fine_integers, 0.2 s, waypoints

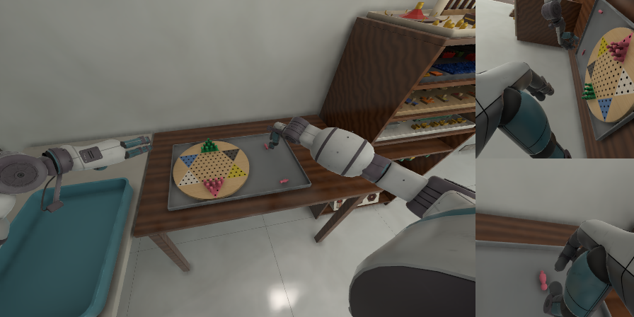R 737 -501 73, 26 17 -95, 77 -63 10, 9, tips 24 37 133, 26 79 136, 8 54 92. L 730 112 266, 72 -24 -66, 12 97 -22, 119, tips 21 14 152, 30 -130 154, 6 -130 154. Base. Camera 187 -35 685, 62 -30 -72, -44 -90 0
73729,-50063,7328,-27598,-13377,-4888,910,2400,3729,13330,2596,7937,13559,830,5421,9244,73013,11240,26601,321,23078,-3159,11900,2140,1363,15190,2991,-12968,15357,579,-13020,15446,0,0,0

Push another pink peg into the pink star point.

73638,-49795,7128,-29646,-7590,-6248,1005,2406,3653,13334,2566,7911,13565,880,5402,9239,73082,11259,26672,220,23079,-3123,11900,2139,1349,15195,2994,-12957,15361,579,-13008,15449,40,-1,1
